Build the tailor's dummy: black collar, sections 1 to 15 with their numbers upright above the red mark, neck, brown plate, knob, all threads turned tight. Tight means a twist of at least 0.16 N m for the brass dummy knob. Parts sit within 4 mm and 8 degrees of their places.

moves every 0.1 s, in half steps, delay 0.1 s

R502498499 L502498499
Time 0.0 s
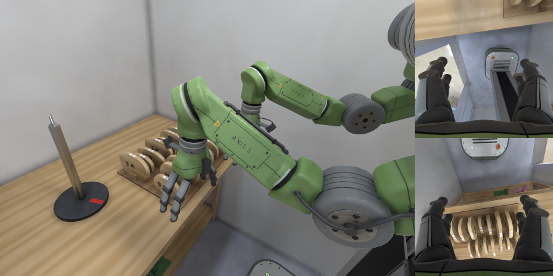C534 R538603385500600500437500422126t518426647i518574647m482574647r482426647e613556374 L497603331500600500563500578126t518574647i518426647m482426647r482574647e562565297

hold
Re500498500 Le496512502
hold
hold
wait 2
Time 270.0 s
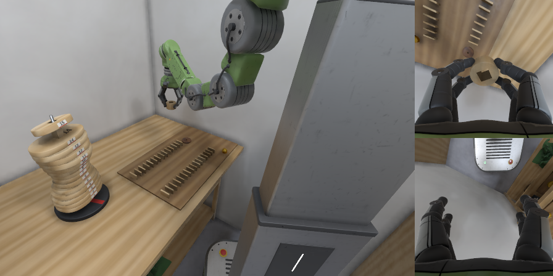C534 R614615420500600500400500505126t518426647i518574647m482574647r482426647e633568347 L455600476500600501401500517032t519525646i518477646m482476646r482526646e497564418

L412436436498510501500
L416440430500510500500
L419444424501508502500
L422446417499508503500
L428450412498510501500
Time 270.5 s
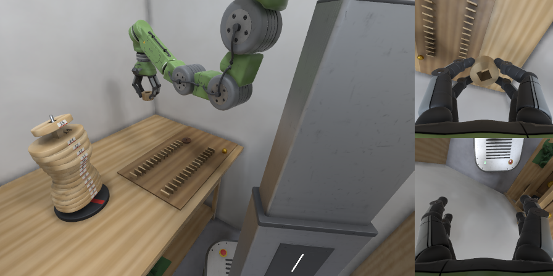C534 R614615420500600500400500505126t518426647i518574647m482574647r482426647e633568347 L430583455501600501403500526032t519525646i518477646m482476646r482526646e486549411

L434454406500510500500
L439456401501508502500
L444458398499508503500
L449462396498510501500
L456464392498510501500
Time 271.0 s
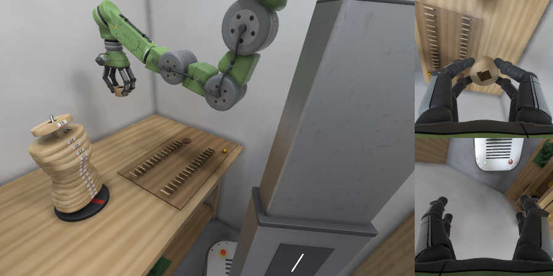C534 R614615420500600500400500505126t518426647i518574647m482574647r482426647e633568347 L415573432500600501406500534032t519525646i518477646m482476646r482526646e479538400

Re500502500 L460466387498510501500e487454452
L467470386500510500500
L471472386500512500500
L477478385498512501500
L477478385498512501500
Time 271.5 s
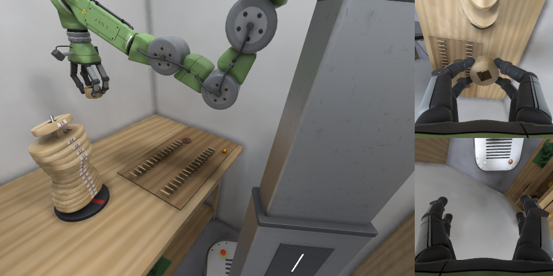C534 R614615420500600500400500505126t518426647i518574647m482574647r482426647e633568347 L405566401501600501410500543032t519525646i518477646m482476646r482526646e475529386

L474482386498512501500
L468490397498512501500
L465498412500510500500
L468504433500508500500e466502471
L475510459e477506483
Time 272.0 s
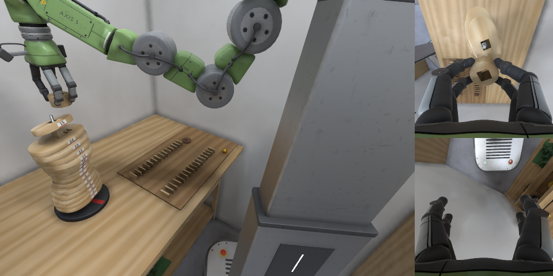C534 R614615419500600500400500505126t518426647i518574647m482574647r482426647e633568347 L396563373501600501415501552032t519525646i518477646m482476646r482526646e467527375

L487512480499502503500e487510493
L497508495e499510498
L503504501
hold
L503500501
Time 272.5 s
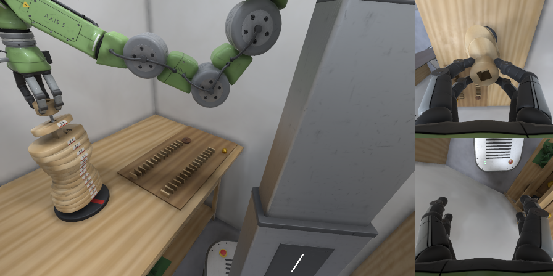C534 R614615420500600500400500505126t518426647i518574647m482574647r482426647e633568347 L393566369500600501416500554032t519525646i518477646m482476646r482526646e466529374

L503500501
hold
hold
hold
hold
L505498502
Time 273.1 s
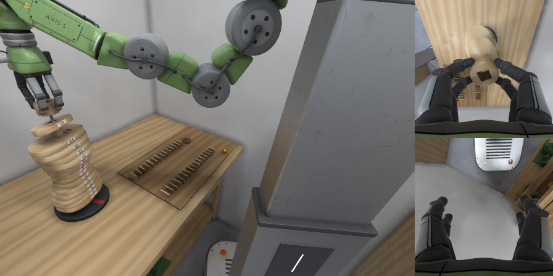C534 R614615419500600500400500505126t518426647i518574647m482574647r482426647e633568347 L393566369500600501416500554032t519525646i518477646m482476646r482526646e466529374

L505498502
hold
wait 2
L503502501
L503504501498502501500
L500508500
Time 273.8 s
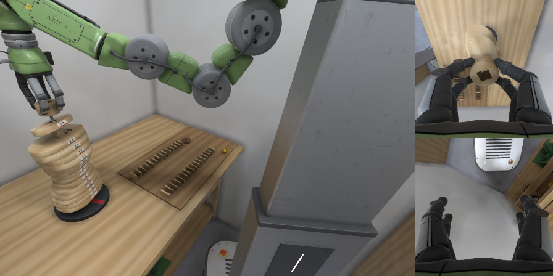C534 R614615419500600500400500505126t518426647i518574647m482574647r482426647e633568347 L394567369500600500416500555032t519525646i518477646m482476646r482526646e466530374

L500508500500502500500
L500508500500502500500
L500508500500502500500
L503510501500502500500
L504508500i501530488m501531487r501469487
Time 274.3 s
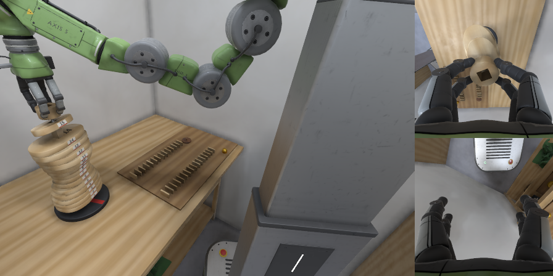C534 R614615419500600500400500505126t518426647i518574647m482574647r482426647e633568347 L393570369500600500417500556032t519525646i518477646m482476646r482526646e466532374

L504506500i501530488m501531487r501469487
L507506501i501530488m501531487r501469487
L507506501i501530488m501531487r501469487
L506504499i501530487m501531487r501469487
L506504499i501530487m501531487r501469487
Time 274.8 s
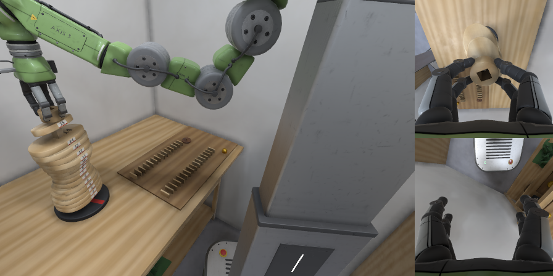C534 R614615419500600500400500505126t518426647i518574647m482574647r482426647e633568347 L394572369500600500417500556032t519525646i518477646m482476646r482526646e467534374

L506506499i501530487m501531487r501469486
L503506501i501530487m501531487r501469486
L500506500i501530487m501531487r501469487
L500504500i501530487m501531487r501469487
Li501530487m501531487r501469487
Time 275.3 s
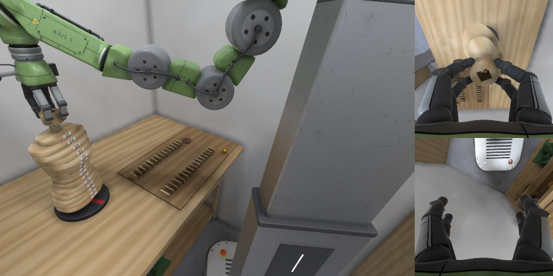C534 R614615419500600500400500505126t518426647i518574647m482574647r482426647e633568347 L394574369500600500417500556032t519525646i518477646m482476646r482526646e467536374

L503500501i501530487m501531487r501469487
Li501530487m501531487r501469487
L503498501i501530487m501531487r501469487
Li502530487m502531487r501469487
Li502530487m502531487r502469487
Li502530487m502531487r502469487
L502500499i502530487m502531487r502469487
L502504499i502530487m502531487r502469487
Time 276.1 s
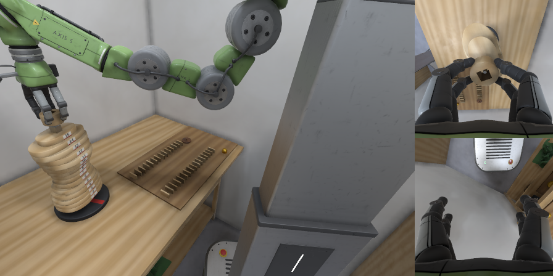C534 R614615419500600500400500505126t518426647i518574647m482574647r482426647e633568347 L394574369500600500417500556032t519525646i518477646m482476646r482526646e467536374

L503508501i502530487m502531487r502469487
L503510501i502530487m502531487r502469487
L503510501i502530487m502531487r502469487
L502510499i502530487m502531487r502469487
L502510499i502530487m502531487r502469487
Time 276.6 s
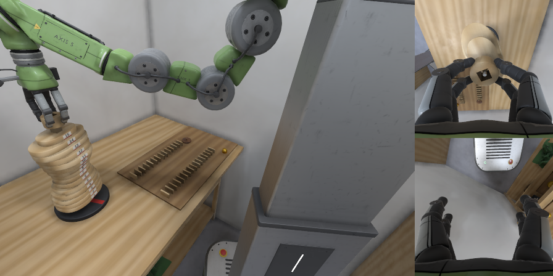C534 R614615419500600500400500505126t518426647i518574647m482574647r482426647e633568347 L394577369500600500417500556032t519525646i518477646m482476646r482526646e467538374

L503510501501500502500i502530487m502531487r502469487
L503510501i502530487m502531487r502469487
L504510498i502530487m502531487r502469487
L504508498i502530487m502531487r502469487
L503508501i502530487m502531487r502469487
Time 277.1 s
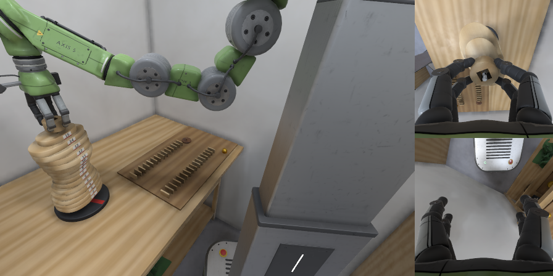C534 R614615419500600500400500505126t518426647i518574647m482574647r482426647e633568347 L394580369500600500417499556032t519525646i518477646m482476646r482526646e467541374

L503508501i502530487m502531487r502469487
Li502530487m502531487r502469487
Li502530487m502531487r502469487
Li502530487m502531487r502469487
Li502530487m502531487r502469487
Lt499489497i501516495m501516495r501484495
Lt500501500i500501500m500501500r500499500
Li500499500m500499500r500501500
Lt500501500i500499500m500499500r500501500
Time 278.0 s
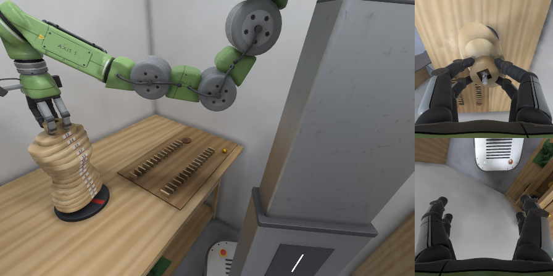C534 R614615419500600500400500505126t518426647i518574647m482574647r482426647e633568347 L394581369500600500417499556036t519527646i518475646m482474646r482528646e468542374

Lt500501500i500499500m500499500r500501500
Lt500502500i500498500m500498500r500501500
Lt500509500i500489500m500490500r500508500
Lt499511500i500487500m500489500r500511500
Lt499507500i500492500m500492500r500507500
Lt500502500m500497500r500502500
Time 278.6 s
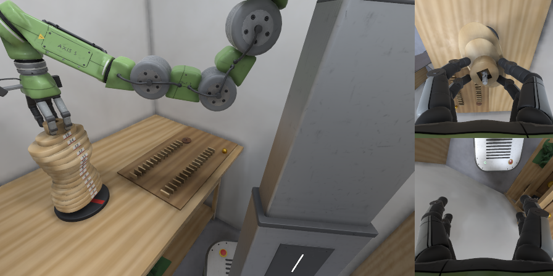C534 R614615419500600500400500505126t518426647i518574647m482574647r482426647e633568347 L394581369500600500417499556058t518537646i518463646m482463647r482537646e468542374

L503494501
L503486501
L503470501
L503454501
L507446505500496500500
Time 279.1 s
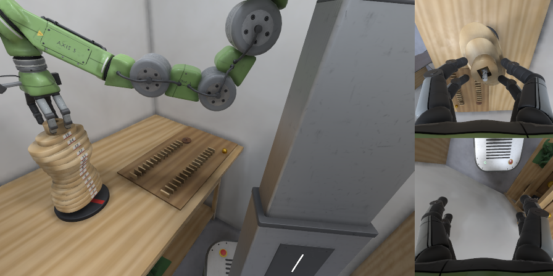C534 R614615419500600500400500505126t518426647i518574647m482574647r482426647e633568347 L394577369499600500417499556058t519537646i518463646m482463647r482537646e467538374

L515448515500490500500
L526460531500478500500
L540482551499466498500
L552504565499458498500
L559518575500450500500e553514530
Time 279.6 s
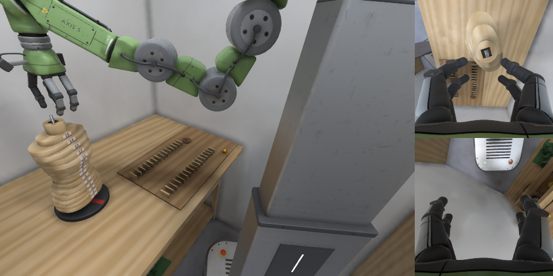C534 R614615419500600500400500505126t518426647i518574647m482574647r482426647e633568347 L400568378499600500408500538058t519537646i518463646m482463647r482537646e475531379

Re500494500 L564528579500446500500e555528529
L564534579501446497500e552532528
Re500498500 L562538580501446497500e547540527
L562544580502446499500
L562546580502446499500
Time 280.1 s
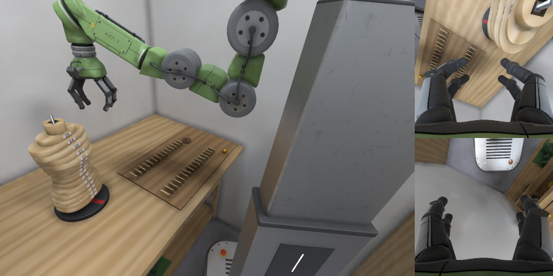C534 R614615420500600500400500505126t518426647i518574647m482574647r482426647e633568347 L417576399499600499401499490058t519537646i518463646m482463647r482537646e490542386

L564548579501446497500
Re500498500 L564552579501446497500e542544518
Re500496500 L564554579502446499500e538548515
L563556577500446500500e537538514
Re500500500 L563560577502446499500e536532512
